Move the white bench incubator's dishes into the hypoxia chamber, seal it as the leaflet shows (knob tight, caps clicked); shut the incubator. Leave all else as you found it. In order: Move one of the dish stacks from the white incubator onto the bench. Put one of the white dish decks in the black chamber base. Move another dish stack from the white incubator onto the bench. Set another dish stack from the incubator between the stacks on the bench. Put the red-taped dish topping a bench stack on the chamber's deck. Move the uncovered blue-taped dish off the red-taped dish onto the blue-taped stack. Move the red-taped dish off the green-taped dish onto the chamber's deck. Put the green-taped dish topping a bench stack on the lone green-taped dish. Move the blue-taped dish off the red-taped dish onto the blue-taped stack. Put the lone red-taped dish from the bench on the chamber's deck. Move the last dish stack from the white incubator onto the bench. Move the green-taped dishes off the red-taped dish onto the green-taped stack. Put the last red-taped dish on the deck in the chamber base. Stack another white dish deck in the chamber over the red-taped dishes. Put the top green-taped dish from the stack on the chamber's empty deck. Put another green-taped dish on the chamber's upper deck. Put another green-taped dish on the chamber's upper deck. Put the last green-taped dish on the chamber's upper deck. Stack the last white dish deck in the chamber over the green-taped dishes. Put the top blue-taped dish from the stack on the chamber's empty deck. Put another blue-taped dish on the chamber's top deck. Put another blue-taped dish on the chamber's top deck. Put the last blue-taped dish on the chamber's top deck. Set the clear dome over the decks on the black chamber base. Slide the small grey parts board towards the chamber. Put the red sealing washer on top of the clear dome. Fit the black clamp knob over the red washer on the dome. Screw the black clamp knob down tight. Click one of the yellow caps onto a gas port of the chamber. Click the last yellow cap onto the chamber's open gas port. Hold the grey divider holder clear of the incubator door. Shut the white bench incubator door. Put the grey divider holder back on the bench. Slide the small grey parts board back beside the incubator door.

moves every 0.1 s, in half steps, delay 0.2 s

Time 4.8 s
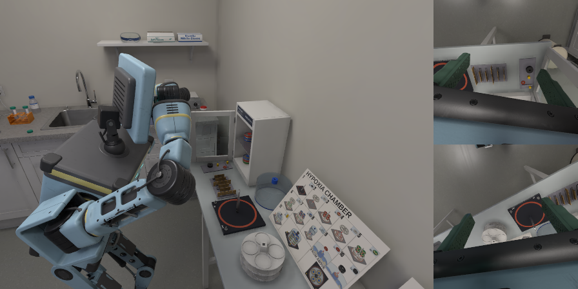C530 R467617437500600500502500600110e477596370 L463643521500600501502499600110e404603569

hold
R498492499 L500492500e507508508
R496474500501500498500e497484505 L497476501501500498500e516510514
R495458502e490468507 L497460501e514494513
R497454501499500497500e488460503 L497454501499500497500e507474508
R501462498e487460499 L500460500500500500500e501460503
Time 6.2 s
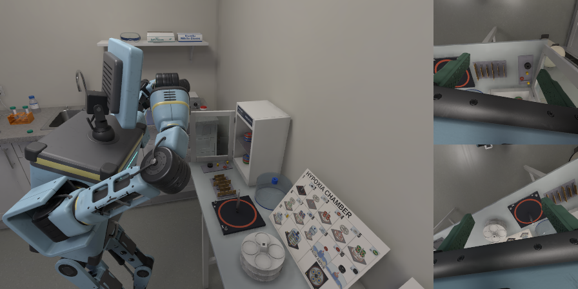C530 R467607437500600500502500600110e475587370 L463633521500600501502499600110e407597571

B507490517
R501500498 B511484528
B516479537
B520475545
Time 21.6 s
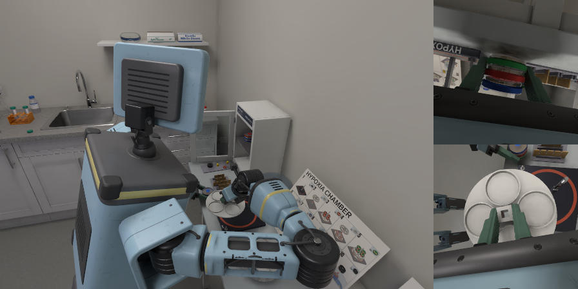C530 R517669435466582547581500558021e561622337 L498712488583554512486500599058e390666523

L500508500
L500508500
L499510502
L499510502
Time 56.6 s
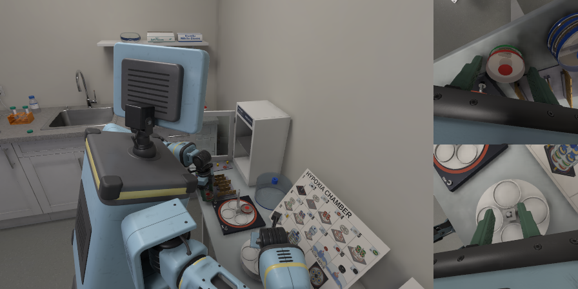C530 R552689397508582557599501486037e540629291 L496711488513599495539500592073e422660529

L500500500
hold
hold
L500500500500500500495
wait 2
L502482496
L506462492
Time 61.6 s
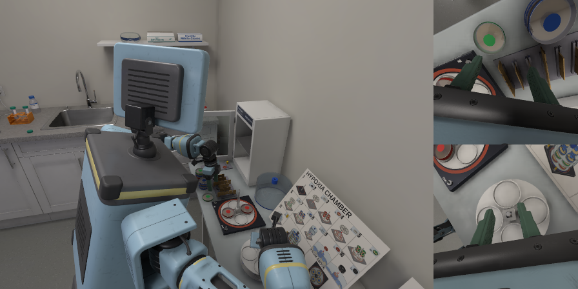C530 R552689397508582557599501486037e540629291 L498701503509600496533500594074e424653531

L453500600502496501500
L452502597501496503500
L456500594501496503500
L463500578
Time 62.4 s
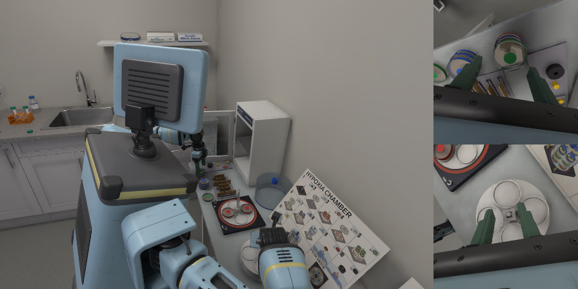C530 R552689397508582557599501486037e540629291 L483701534507600497530500595074e402645534

hold
hold
hold
L500518500
L498534499
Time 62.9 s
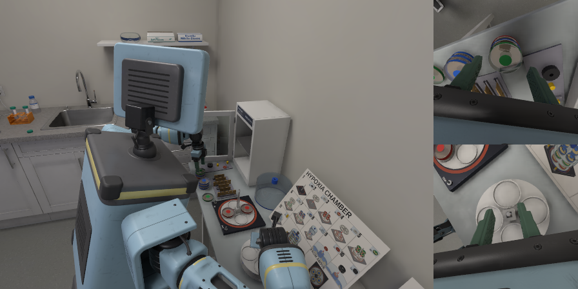C530 R552689397508582557599501486037e540629291 L482701535507600498530500596074e402645534

L498534499
L501522498
L501512498
L500504500
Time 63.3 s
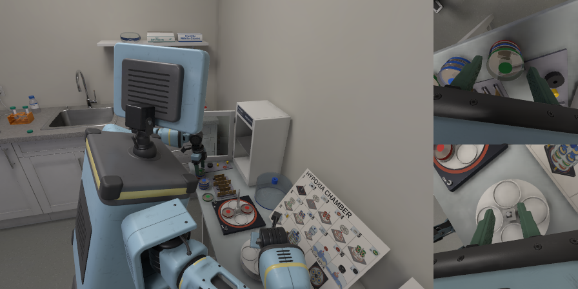C530 R552689397508582557599501486037e540629291 L482707535507600498530500595074e402647533

hold
L500500500500500500480
L500500500
hold
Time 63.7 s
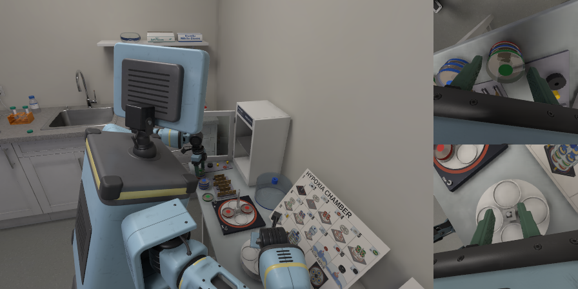C530 R552689397508582557599501486037e540629291 L482708535507600498530500595067e402647533

hold
hold
L500500500500500500495
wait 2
L502480496
L503460488e503482504
L509454462
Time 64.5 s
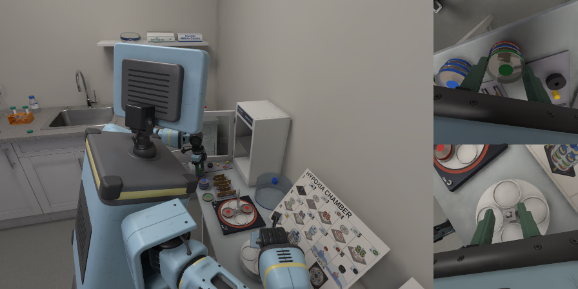C530 R552689397508582557599501486037e540629291 L482705534507600498530500595058e402647533

L515462434
L524478412499500502500
L528488403
L528496398
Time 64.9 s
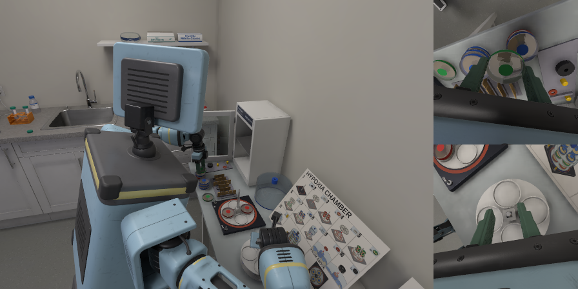C530 R552689397508582557599501486037e540629291 L487698520507600498530500596058e406646534

L525500399
L526508402
L525518408e561526487
L521538426
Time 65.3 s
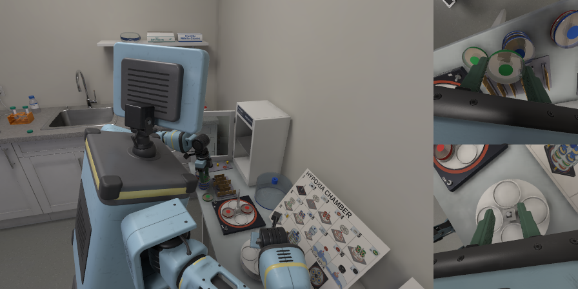C530 R552689397508582557599500486037e540628291 L493699498507600498529500596058e418651532

L515552445
L508552468
L504540486
L502520496
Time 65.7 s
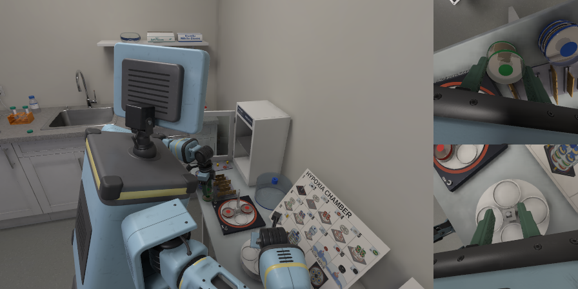C530 R552689397508582557599501486037e540629291 L495708488507600498530500596058e426658529

L500506500
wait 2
L500502500
L500506500
L500508500
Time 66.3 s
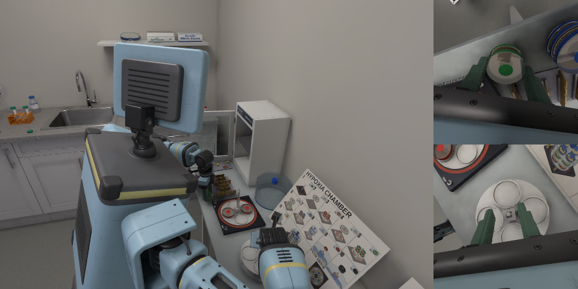C530 R552689397508582557599501486037e540629291 L496711488507600498530500596058e426659528

L500508500
L500500500
hold
hold
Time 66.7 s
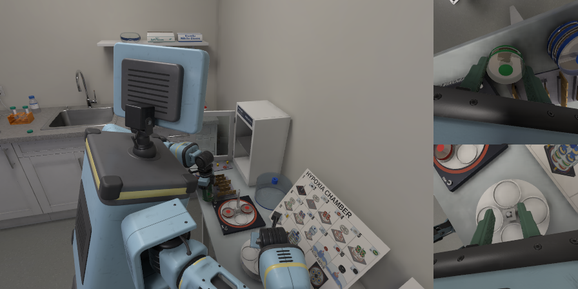C530 R552689397508582557599501486037e540629291 L495712488507600498530500595058e426660528

hold
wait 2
L500500500500500500516
hold
hold
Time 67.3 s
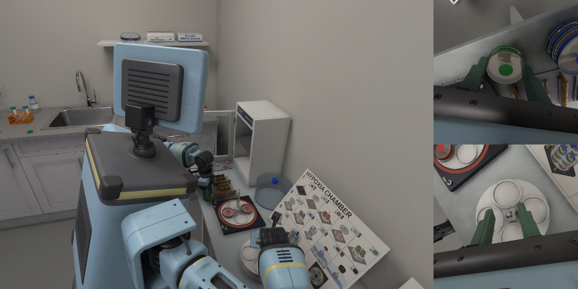C530 R552689397508582557599501486037e540629291 L496712488507600498530500595066e426660528

hold
L500498500
L500484500500502500500
L498464504500504500500
L493446519500506500500
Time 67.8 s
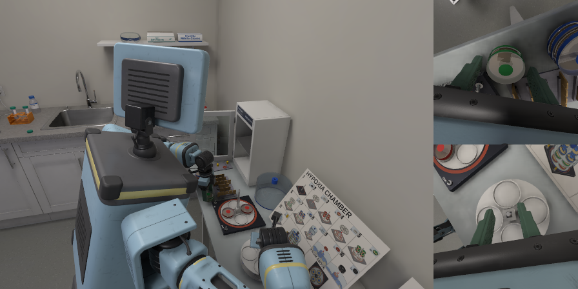C530 R552689397508582557599501486037e540629291 L495711488507600498530500595074e426659528

L488438539500508500500
L483452565499510502500
L478472585499510502500
L475490595500510500500
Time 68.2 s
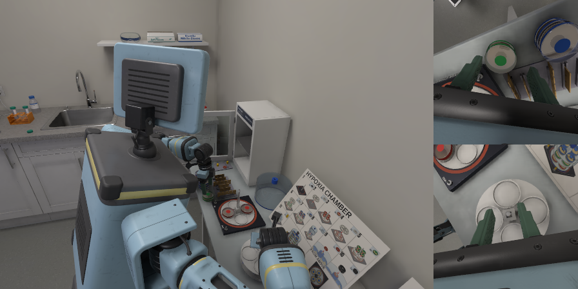C530 R552689397508582557599501486037e540629291 L493699496507600497536500593074e421652531

L475500596503510499500
L474508594502510501500
L475514592500510500500
L477522586500508500500
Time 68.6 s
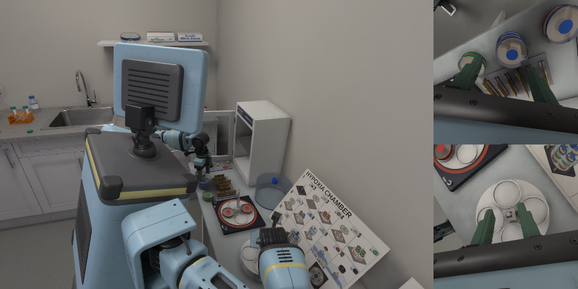C530 R552689397508582557599501486037e540629291 L487698516506600497543500590074e410647534

L480528579501508498500
L486526558503506499500
L490520540502504501500
L496512518e497494501
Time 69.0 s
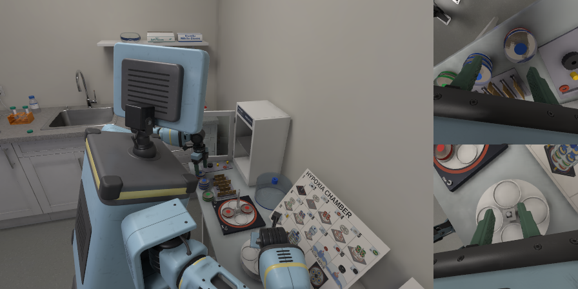C530 R552689397508582557599501486037e540629291 L483703532506600496548501588074e403646534

hold
hold
hold
L498516499
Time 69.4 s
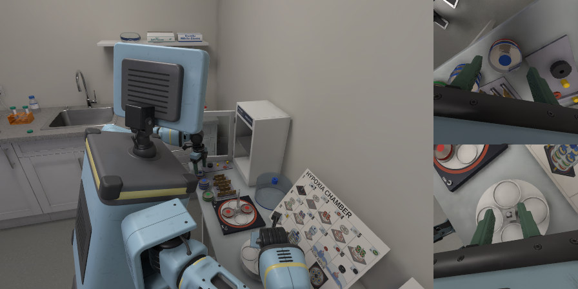C530 R552689397508582557599501486037e540629291 L482705535506600496549500587074e403645534

L499532497
L499534497
L501524498
L500512500
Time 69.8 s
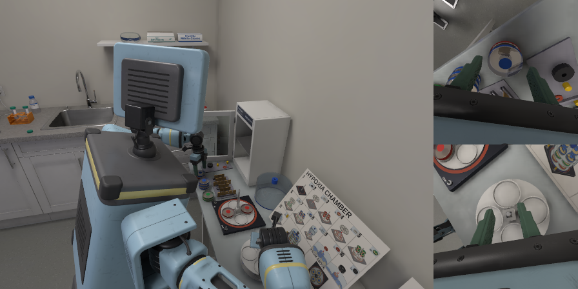C530 R552689397508582557599501486037e540629291 L482710535505600496549500587074e403647533

hold
hold
L500500500500500500480
hold
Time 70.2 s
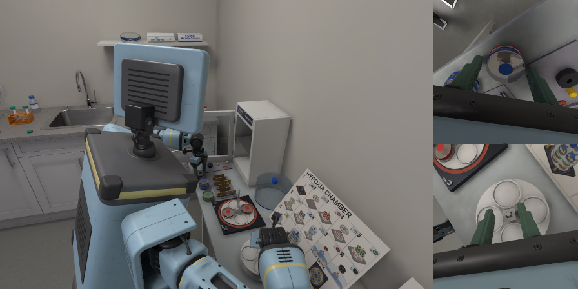C530 R552689397508582557599501486037e540629291 L482711535505600497549500587074e403648533

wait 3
L500500500500500500495
hold
hold
L502484492
L505468480
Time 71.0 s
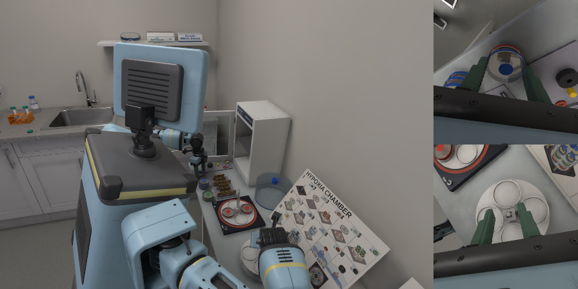C530 R552689397508582557599501486037e540629291 L482711535505600496549500587058e403648533

L511456459
L518456438
L522468424
L523482422
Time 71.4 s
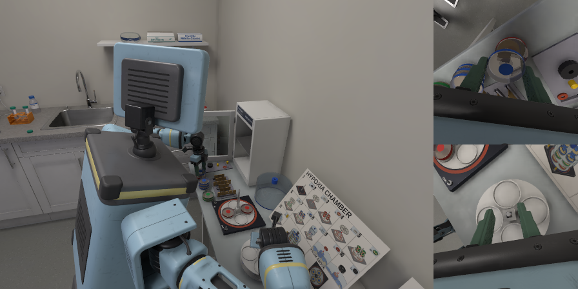C530 R552689397508582557599501486037e540629291 L484704528506600497549500587058e405647534

L520498434
L515510454
L507516477
L502514492
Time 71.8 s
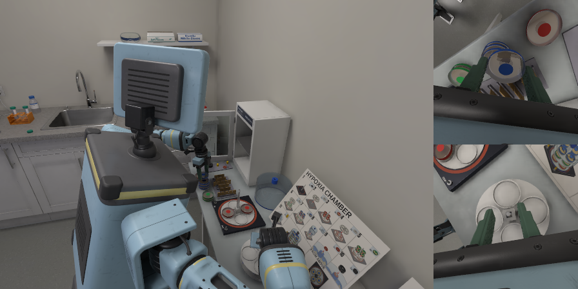C530 R552689397508582557599501486037e540629291 L489702513506600497549500587058e412650533

L500508500
hold
hold
hold
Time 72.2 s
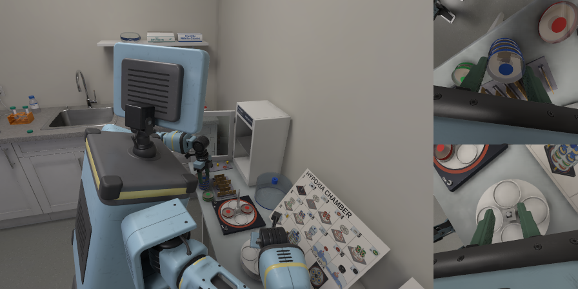C530 R552689397508582557599501486037e540629291 L489704512506600497549500587058e412651533

L500504500
L500508500
L500500500
hold
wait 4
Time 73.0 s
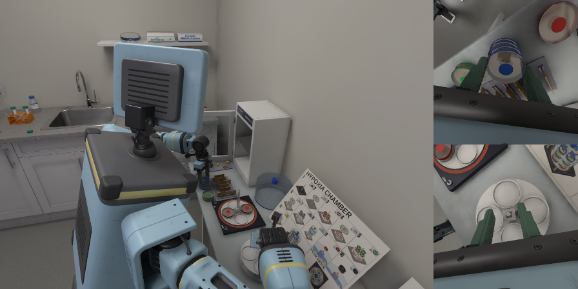C530 R552689397508582557599501486037e540629291 L489704512506600497549500587058e412651533

L500500500500500500516
hold
hold
hold
L500500500500502500500
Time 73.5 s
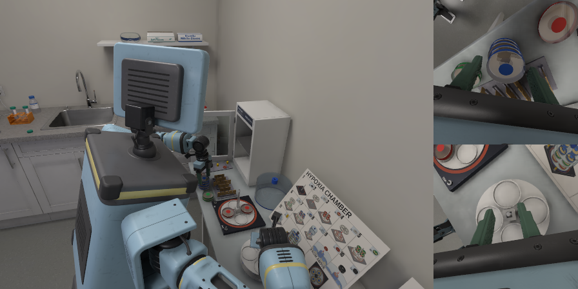C530 R552689397508582557599501486037e540629291 L489704512506600497549500587074e412651533

L499488502500512500500
L497472505502522501500
L494474522504530502500
L489488537504536502500
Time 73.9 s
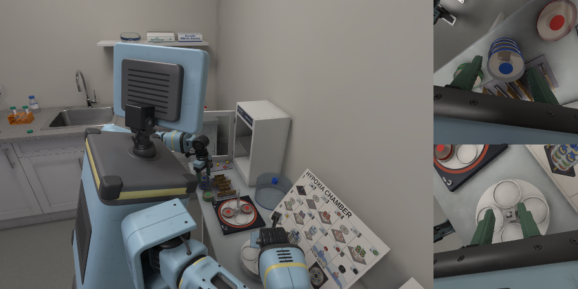C530 R552689397508582557599501486037e540629291 L489700513505600497558500581074e412649533

L485500546504536502500
L486506549504536502500
L487514547503536504500
L488520545504536502500
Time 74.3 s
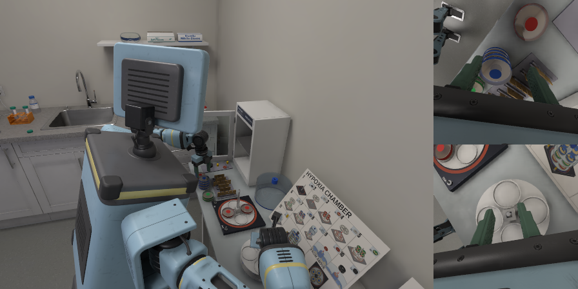C530 R552689397508582557599501486037e540629291 L486700523502600498578500563074e409647534

L488526541504536502500
L488528541504536500500
L489528537504534500500
L492526532502528501500
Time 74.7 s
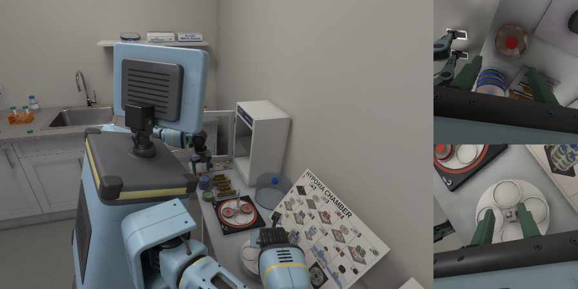C530 R552689397508582557599501486037e540629291 L483705530501600499591500542074e407647534

L494518517502518501500
L499506506
hold
hold
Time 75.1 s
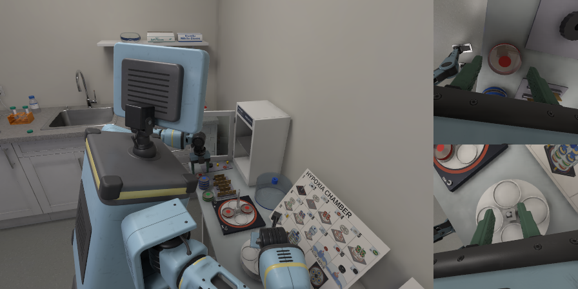C530 R552689397508582557599501486037e540629291 L482709535500600500596500529074e406647534

L498516499
L497530496
L499532497
L500522500
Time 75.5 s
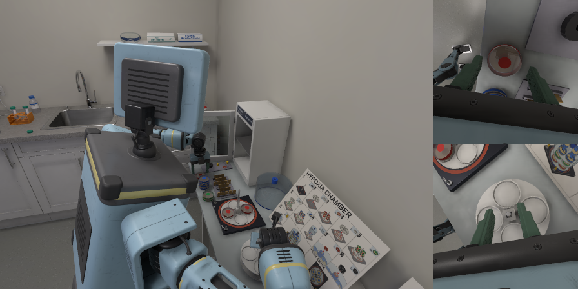C530 R552689397508582557599501486037e540629291 L482712534500600500596500529074e406648533

L500512500
hold
hold
L499500502500500500480
